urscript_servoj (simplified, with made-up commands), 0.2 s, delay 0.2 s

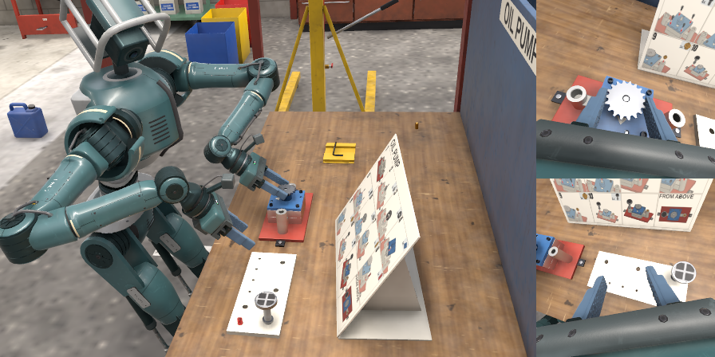R joints 125 101 -118 129 -95 59 5, 407 -350 1028, 58 27 -77, 43 -90 0, 58. L joints 92 2 -111 113 -143 97 123, 440 -36 951, 80 6 -60, 8 -100 2, 53. Torso joints 398. Base. Camera 680 -1291 1743, -19 84 -51, 98 17 -8
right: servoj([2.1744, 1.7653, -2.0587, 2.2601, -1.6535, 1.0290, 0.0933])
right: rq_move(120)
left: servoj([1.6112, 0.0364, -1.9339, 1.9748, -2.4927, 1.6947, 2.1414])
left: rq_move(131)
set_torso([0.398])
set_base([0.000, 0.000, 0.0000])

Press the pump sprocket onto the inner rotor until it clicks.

right: servoj([2.1723, 1.7653, -2.0617, 2.2604, -1.6565, 1.0258, 0.0935])
left: servoj([1.6398, 0.0332, -1.9349, 1.9599, -2.4267, 1.6581, 2.1303])
left: rq_move(155)
set_torso([0.400])
set_base([0.000, 0.000, 0.0002])
